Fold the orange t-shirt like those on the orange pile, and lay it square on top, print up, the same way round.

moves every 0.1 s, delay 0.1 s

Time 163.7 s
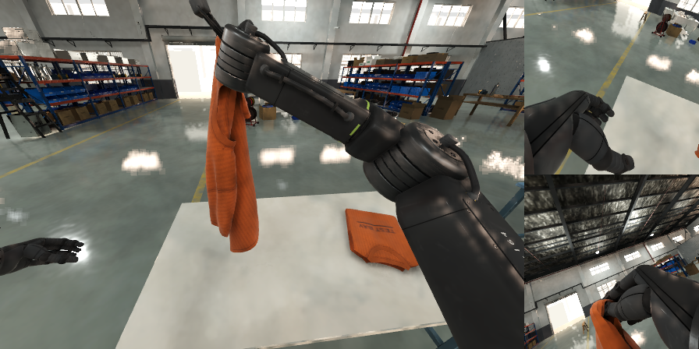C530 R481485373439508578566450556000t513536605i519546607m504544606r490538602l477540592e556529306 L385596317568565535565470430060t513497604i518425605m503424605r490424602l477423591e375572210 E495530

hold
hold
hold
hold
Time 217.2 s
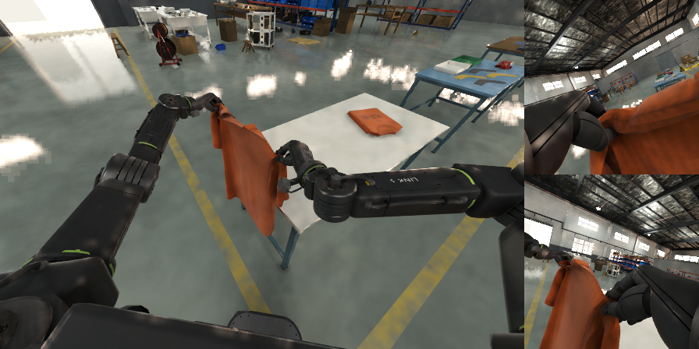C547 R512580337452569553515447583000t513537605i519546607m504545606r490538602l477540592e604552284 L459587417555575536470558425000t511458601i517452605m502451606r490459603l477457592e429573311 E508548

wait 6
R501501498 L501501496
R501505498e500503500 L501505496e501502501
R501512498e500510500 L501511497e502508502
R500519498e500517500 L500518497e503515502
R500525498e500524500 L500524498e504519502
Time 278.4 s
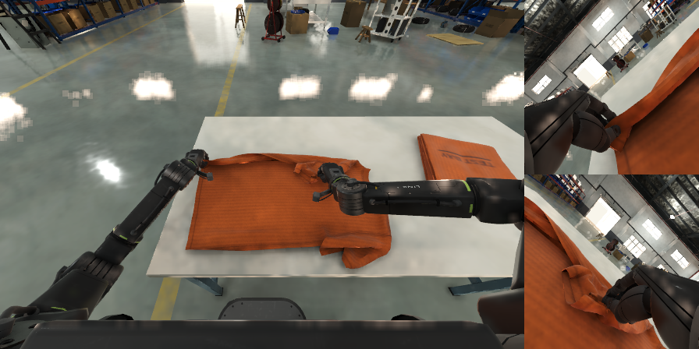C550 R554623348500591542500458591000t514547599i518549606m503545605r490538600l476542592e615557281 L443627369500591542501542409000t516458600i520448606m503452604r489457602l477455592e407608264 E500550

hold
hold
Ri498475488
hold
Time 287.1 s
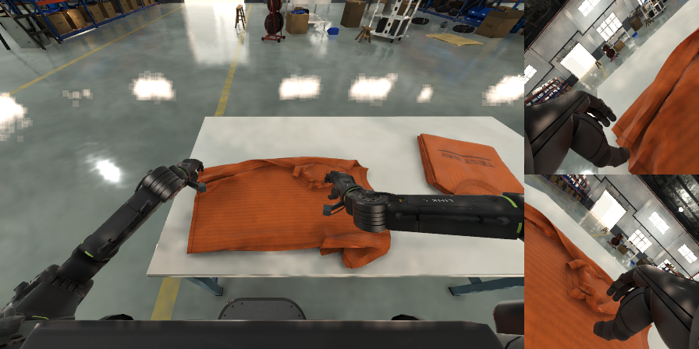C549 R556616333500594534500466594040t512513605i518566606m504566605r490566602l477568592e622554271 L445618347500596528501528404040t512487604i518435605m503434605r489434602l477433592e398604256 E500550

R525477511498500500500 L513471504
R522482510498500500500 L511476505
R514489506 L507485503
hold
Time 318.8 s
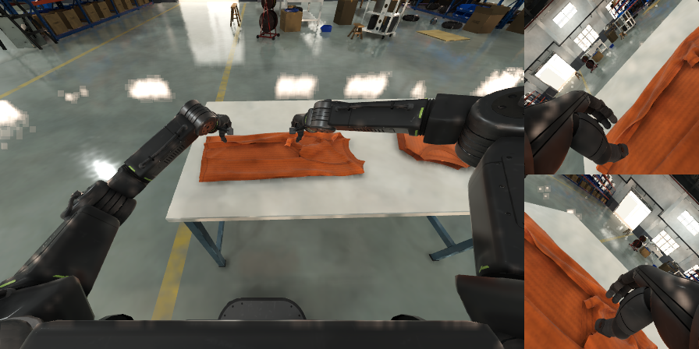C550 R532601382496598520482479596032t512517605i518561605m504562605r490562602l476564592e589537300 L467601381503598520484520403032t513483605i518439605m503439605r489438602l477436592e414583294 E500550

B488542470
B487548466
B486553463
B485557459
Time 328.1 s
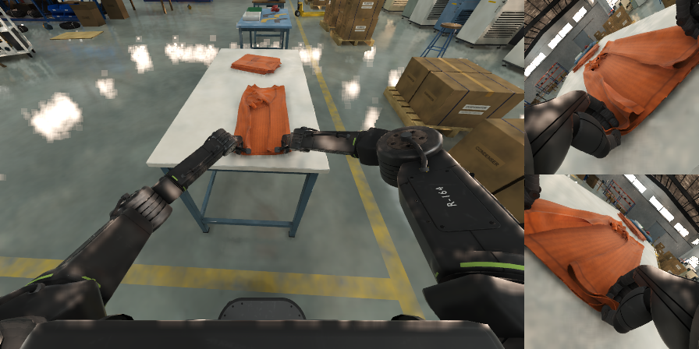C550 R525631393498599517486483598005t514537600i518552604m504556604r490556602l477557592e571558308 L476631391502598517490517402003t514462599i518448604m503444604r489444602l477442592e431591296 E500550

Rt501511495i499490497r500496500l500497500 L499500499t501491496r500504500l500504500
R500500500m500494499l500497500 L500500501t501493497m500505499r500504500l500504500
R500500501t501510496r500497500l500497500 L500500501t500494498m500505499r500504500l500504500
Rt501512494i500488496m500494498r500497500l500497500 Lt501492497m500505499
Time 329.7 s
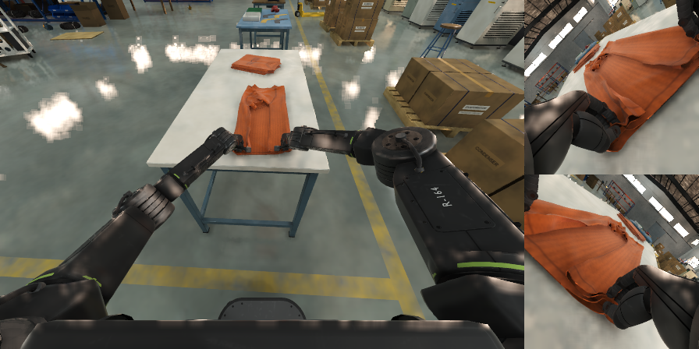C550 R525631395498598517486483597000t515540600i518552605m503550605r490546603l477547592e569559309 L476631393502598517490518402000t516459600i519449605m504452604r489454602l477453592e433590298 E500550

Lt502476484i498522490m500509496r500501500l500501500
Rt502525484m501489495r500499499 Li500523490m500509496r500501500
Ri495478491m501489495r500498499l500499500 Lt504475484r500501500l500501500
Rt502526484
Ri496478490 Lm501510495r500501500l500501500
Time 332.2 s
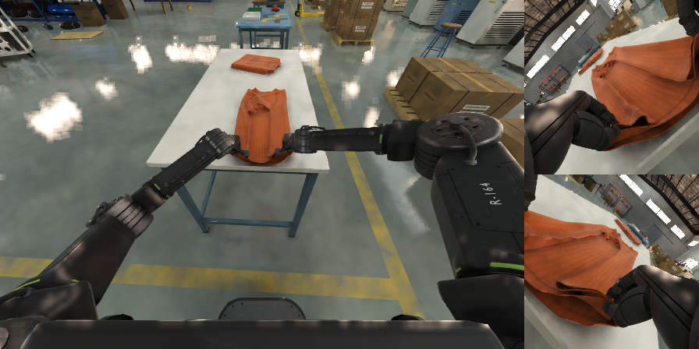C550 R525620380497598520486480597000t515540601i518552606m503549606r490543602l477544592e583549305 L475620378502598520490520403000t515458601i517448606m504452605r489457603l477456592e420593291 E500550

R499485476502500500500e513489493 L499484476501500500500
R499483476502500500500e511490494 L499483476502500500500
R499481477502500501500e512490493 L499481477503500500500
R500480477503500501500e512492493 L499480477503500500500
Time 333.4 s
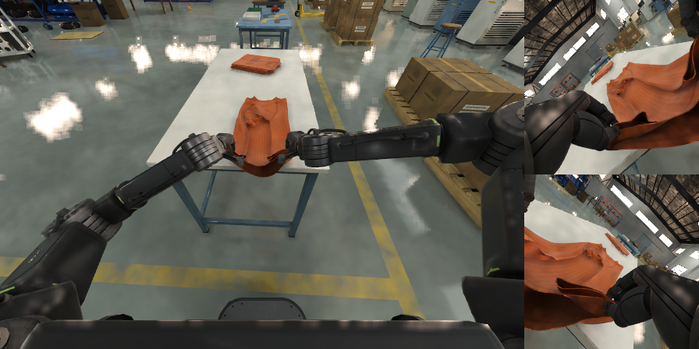C550 R524599358495595530487469594000t515540601i518552606m503549606r490543602l477544592e596539297 L475600356503595531490531405000t515458601i517448606m504452605r489457603l477456592e406588286 E500550

R499472490505500500500 L499472491505500499500e485461508
R499472491505500501500 L499472491505500499500m500511495e488462507
R500472492505500501500 L499471491505500499500e488462505
R500472492505500501500 L499471491504500499500e490463504
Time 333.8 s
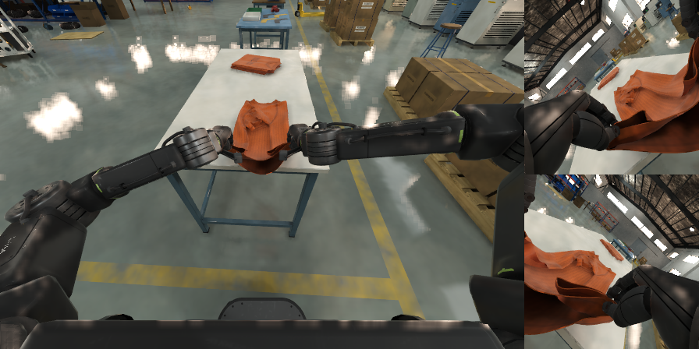C550 R524590355495593536487464592000t515540601i518552606m503549606r490543602l477544592e599534295 L474590353503593536491536407000t515458601i517448606m503453605r489457603l477456592e401575289 E500550

R500476493 L500477493503500499500i499526488r500501500l500501500e493469503
R500486495502500500500i498475489 L500486495e498483502
R500494497 L500494498501500500500
Lt503474482
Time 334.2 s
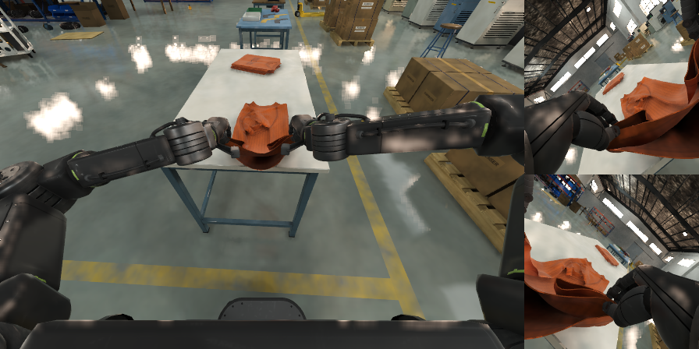C550 R524581353494591540487460591000t515540601i518552606m503549606r490543602l477544592e600531293 L474582351504591540491541409000t515458601i517448606m503454605r489458603l477457592e398564290 E500550

Rr500499500
Rm501487494
hold
Rt503528482
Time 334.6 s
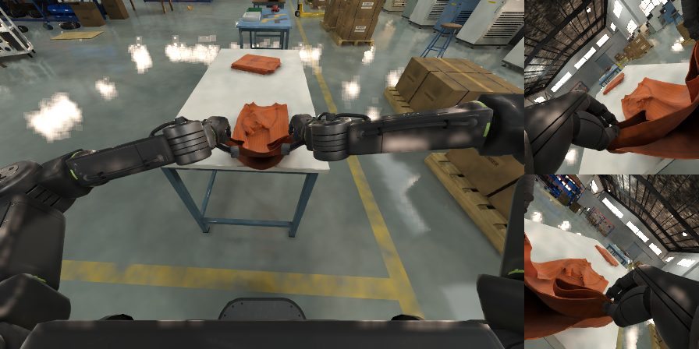C550 R524581353494591540487460591000t515540601i519552606m502549606r490542602l477544592e600531292 L474582351504591541491541409000t515458601i517448606m503454605r489458603l477457592e398564290 E500550

Rl500499500
hold
Ri497474488 B503500500
Rr500499500 B509500500
B518499500
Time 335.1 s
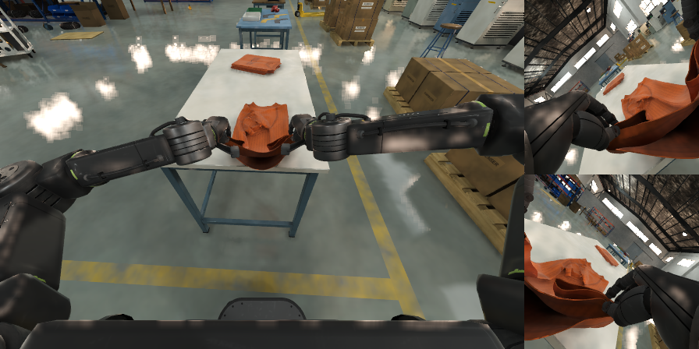C549 R524581353494591540487459591000t515540602i519552607m501549606r490542602l476543592e600531293 L474582351504591541491541409000t515458601i517448606m503454605r489458603l477457592e398564290 E500550

B528499500
B537498500
B544498500
B549498500
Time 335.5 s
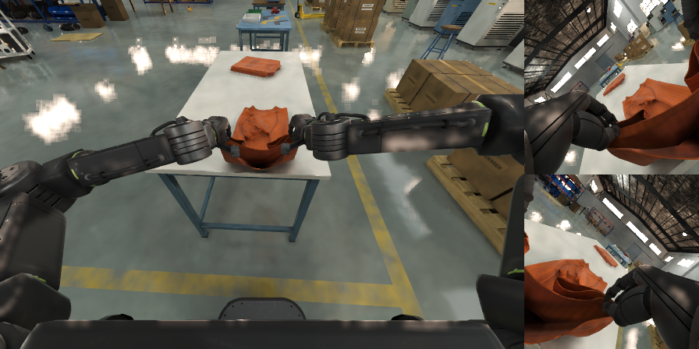C549 R524581354494591540487459591000t515540602i519552607m501549606r490541602l477543592e600531293 L474582351504591541491541409000t515458601i517448606m503454605r489458603l477457592e398564291 E500550

B552498500
B554498500
B555498500
B554498499
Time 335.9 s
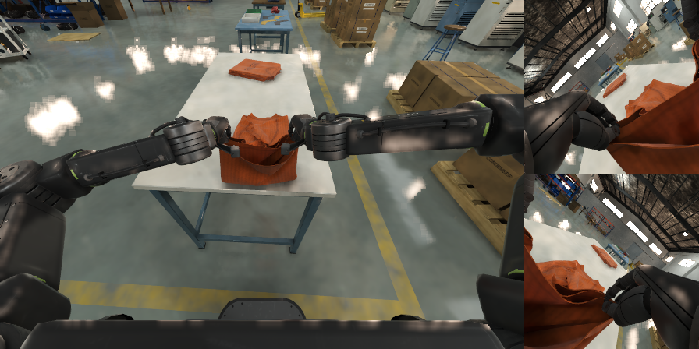C550 R524581353494591540487460591000t515540602i519552607m501549606r490541602l477543592e600531293 L474582351504591541491541409000t515458601i517448606m503454605r489458603l477457592e398564290 E500550

B551498500
B546498500
B540498500
B533498500
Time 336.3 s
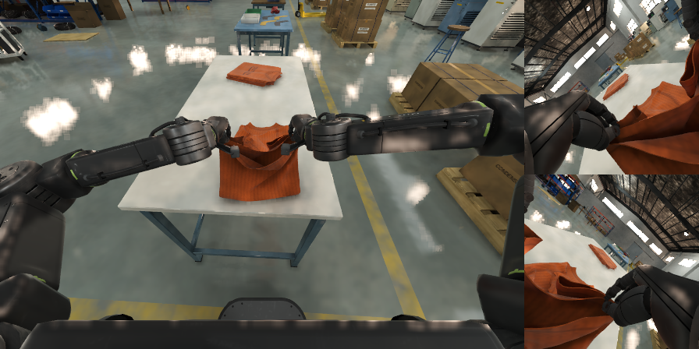C550 R524582352494592540487460591000t515540602i519552607m501549606r490541602l477543592e600531291 L474582350504591540491541409000t515458601i517448606m503454605r489458603l477457592e398564289 E500550

B525499500
B515500500
hold
B501500500
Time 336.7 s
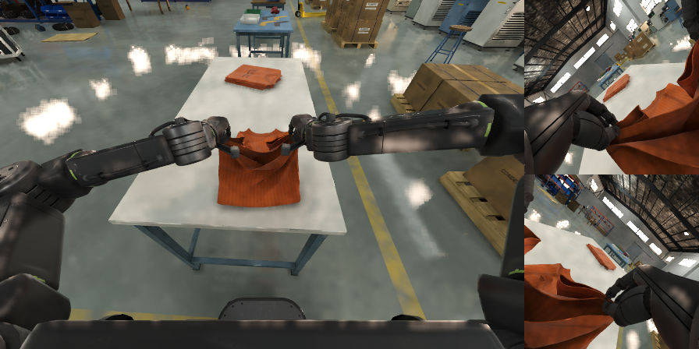C550 R524582352494592540487460591000t515540602i519552607m501549606r490541602l477543592e600531291 L474582350504591540491541409000t515458601i517448606m503454605r489458603l477457592e398564289 E500550

B501500500
B502500500
B503499500
B505499500
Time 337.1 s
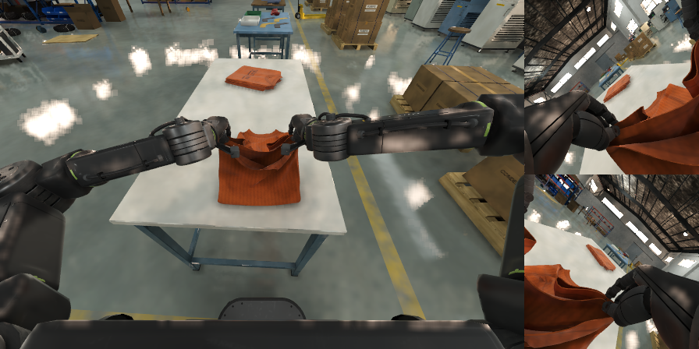C549 R524581353494591540487459590000t515540602i519552607m501549606r490541602l477543592e600531293 L474581351504591541491541409000t515458601i517448606m503454605r489458603l477457592e398564291 E500550

B506500500
B506500500
B506500500
B507500500
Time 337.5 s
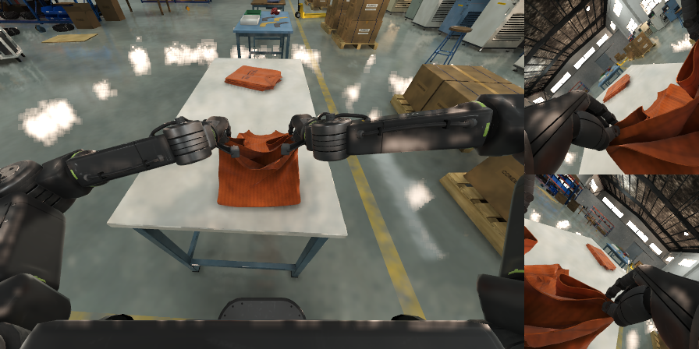C550 R524582353494591540487460591000t515540602i519552607m501549606r490541602l477543592e600531292 L474582351504591541491541409000t515458601i517448606m503454605r489458603l477457592e398564290 E500550

B508500500
B509499500
B510499500
B510500500
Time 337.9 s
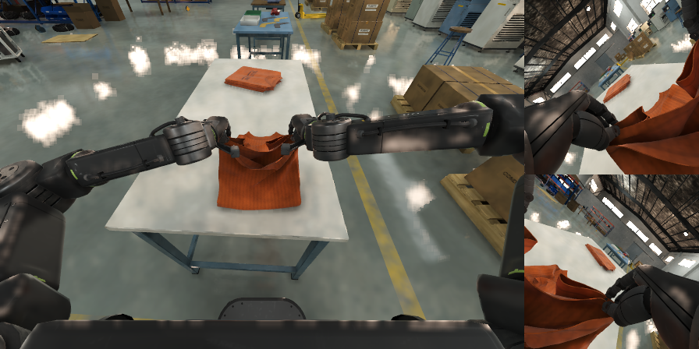C550 R524581353494591540487460591000t515540602i519552607m501549606r490541602l477543592e600531293 L474582351504591541491541409000t515458601i517448606m503454605r489458603l477457592e398564290 E500550

B510500500
B510499500
B511499500
B511500500
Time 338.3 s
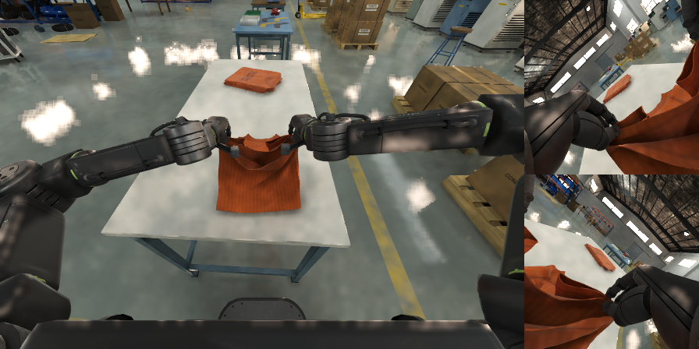C550 R524581353494591540487460591000t515540602i519552607m501549606r490541602l477543592e600531292 L474582351504591541491541409000t515458601i517448606m503454605r489458603l477457592e398564290 E500550

B511500500
B511500500
B511499500
B511499500
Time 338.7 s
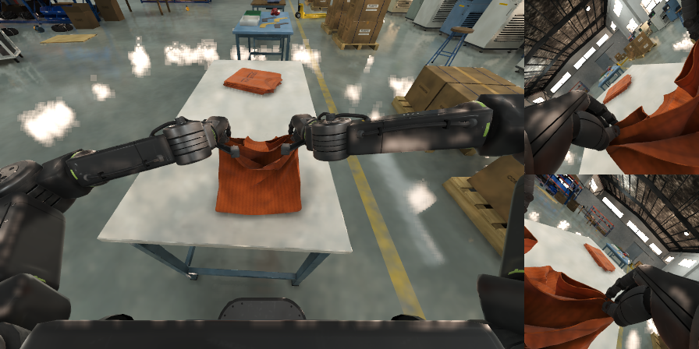C550 R524581353494591540487460591000t515540602i519552607m501549606r490541602l477543592e600531292 L474582351504591541491541409000t515458601i517448606m503454605r489458603l477457592e398564290 E500550

B510500500
B510500499
B510499500
B509499500
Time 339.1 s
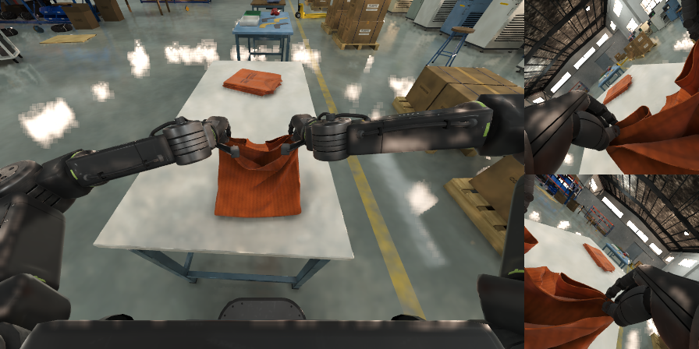C550 R524581353494591540487460591000t515540602i519552607m501549606r490541602l477543592e600531292 L474582351504591541491541409000t515458601i517448606m503454605r489458603l477457592e398564290 E500550

B508500500
B508500500
B507500500
B506500500
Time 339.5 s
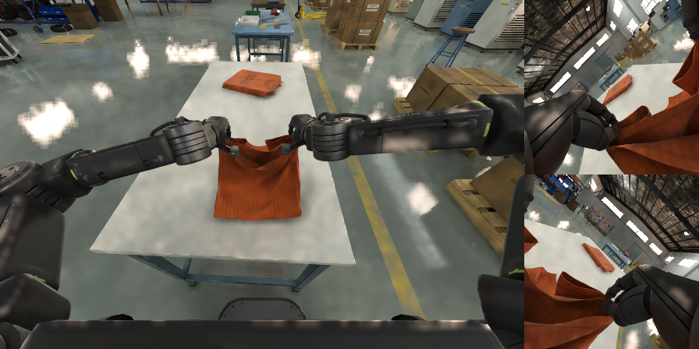C550 R524581353494591540487460591000t515540602i519552607m501549606r490541602l477543592e600531292 L474582351504591541491541409000t515458601i517448606m503454605r489458603l477457592e398564290 E500550

B506500500
B505500500
B504500500
B503499500
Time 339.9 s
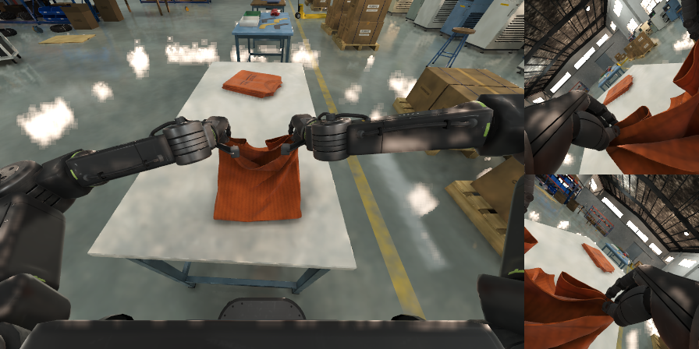C550 R524581353494591540487460591000t515540602i519552607m501549606r490541602l477543592e600531292 L474582351504591541491541409000t515458601i517448606m503454605r489458603l477457592e398564290 E500550

hold
B501500500
hold
hold
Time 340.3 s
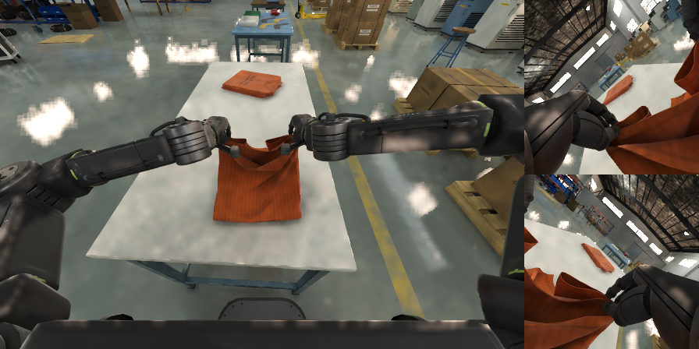C550 R524581353494591540487460591000t515540602i519552607m501549606r490541602l477543592e600531292 L474582351504591541491541409000t515458601i517448606m503454605r489458603l477457592e398564290 E500550

hold
hold
hold
hold
hold
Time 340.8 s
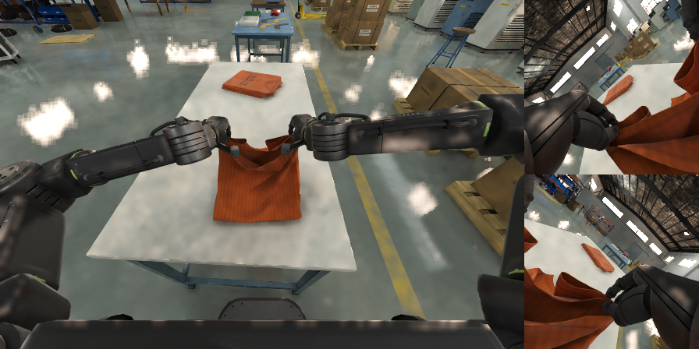C550 R524581353494591540487460591000t515540602i519552607m501549606r490541602l477543592e600531292 L474582351504591541491541409000t515458601i517448606m503454605r489458603l477457592e398564290 E500550

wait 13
R502502505 L499502505e498496500
R504505511500501500500 L497505512e499492501
R506508516500502500500 L495507517e500493501
R506509517 L495508518
R506509517501502500500 L496509517
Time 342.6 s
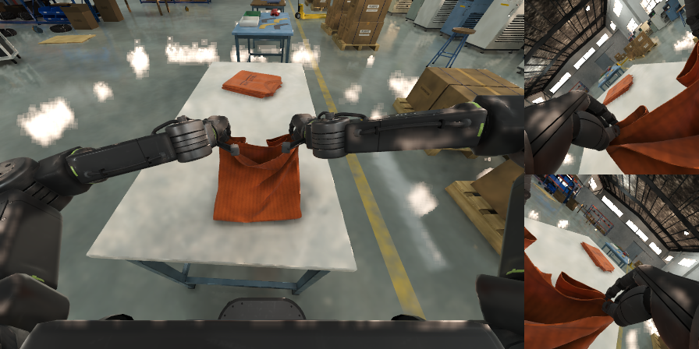C550 R525583356495592540488460591000t515540602i519552607m501549606r490541602l477543592e600532293 L473583354504591541491541409000t515458601i517448606m503454605r489458603l477457592e398562290 E500550

R505510517 L496510517
R504512517 L497512517
R503514516 L498514517501500500500
R502517516501500500500 L500517517
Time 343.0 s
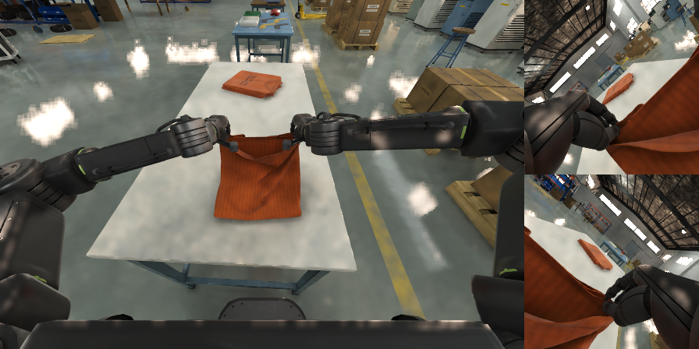C550 R527587363495591540490459591000t515540602i519552607m501549606r490541602l477543592e599535295 L472587361504591540491541409000t515458601i517448606m503454605r489458603l477457592e399563290 E500550

R502518516502500500500 L500518517502500500500
R501519516e492512508 L501518517
R501519515502500500500e491511508 L500519517
R501518515 L501519516
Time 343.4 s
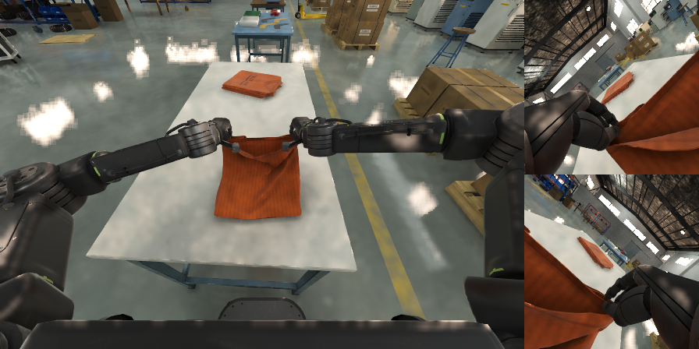C550 R527594369495591541490458590000t515540602i519552607m501549606r490541602l477543592e597539297 L472593367504591542491542410000t515458601i517448606m503454605r489458603l477457592e401567291 E500550

R501519515502500501500 L500519517502500500500
R501518516 L500519517
R501518515 L500518516502500499500
R501512510 L500512510
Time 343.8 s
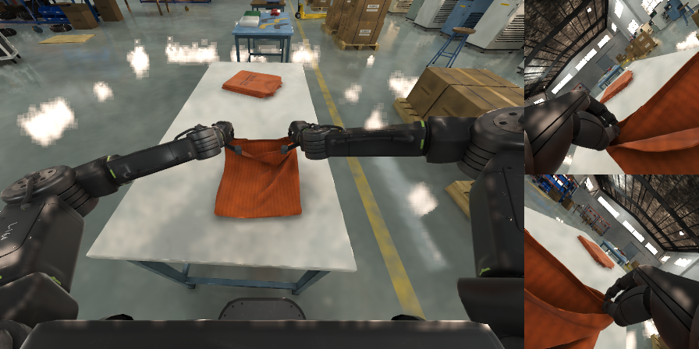C550 R528601375495590543490457590000t515540602i519552607m501549606r490541602l477543592e594544299 L472601374504590543491543410000t515458601i517448606m503454605r489458603l477457592e404570293 E500550

R500505504501500500500
hold
hold
hold
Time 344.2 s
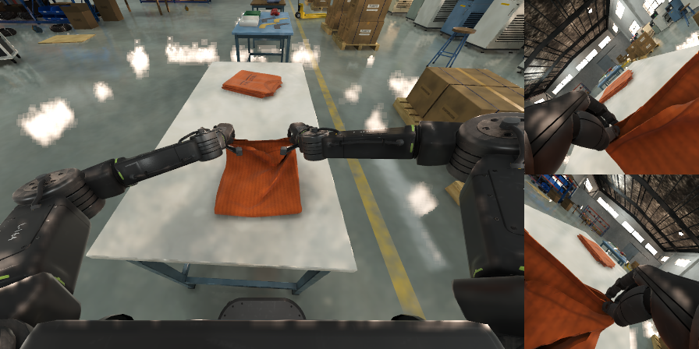C550 R528604378495590543490456589000t515540602i519552607m501549606r490541602l477543592e593546300 L472604377505590543491544410000t515458601i517448606m503454605r489458603l477457592e405572293 E500550

hold
hold
hold
hold
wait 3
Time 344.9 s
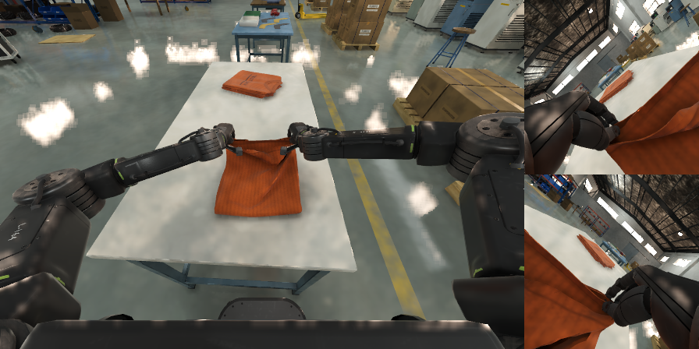C550 R528604378495590544490456589000t515540602i519552607m501549606r490541602l477543592e593546300 L472604377505590543491544410000t515458601i517448606m503454605r489458603l477457592e405572293 E500550

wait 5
R501504503499501500500 L501504503499500501500
R501509506498501500500 L501508507
R501513509 L501512511498500501500
R500514510498500499500 L500513511497500500500
R500513510497500499500e489504506 L500513511497500500500
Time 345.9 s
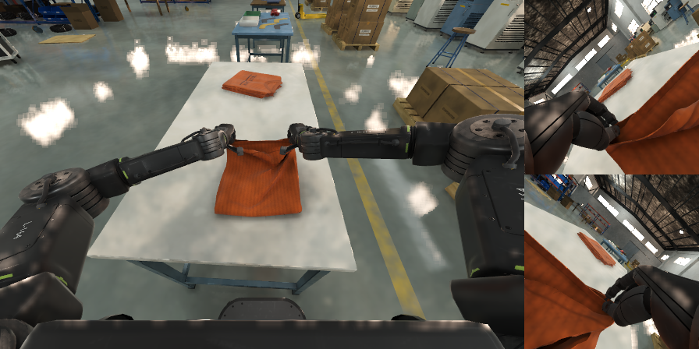C550 R528606380495591542491458590000t515540602i519552607m501549606r490541602l477543592e591548301 L472606379504591542491542410000t515458601i517448606m503454605r489458603l477457592e407573294 E500550

R501513510497500499500e487502507 L500513510498500500500
R501513509497500500500 L500513510498500501500
R501513509497500500500 L501514509497500501500
R501514508496500500500 L501514509496500501500
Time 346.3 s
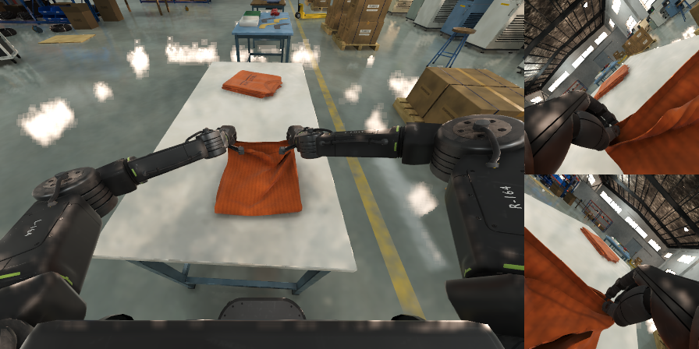C550 R528612383496592539490461592000t515540602i519552607m501549606r490541602l477543592e588549303 L472611383504592539491539408000t515458601i517448606m503454605r489458603l477457592e410574296 E500550

R500515508495500499500 L501515508495500500500
R500516507494500499500 L500515508494500500500
R500516507494500499500 L500516507494500501500
R500516507494500500500 L500516507494500501500
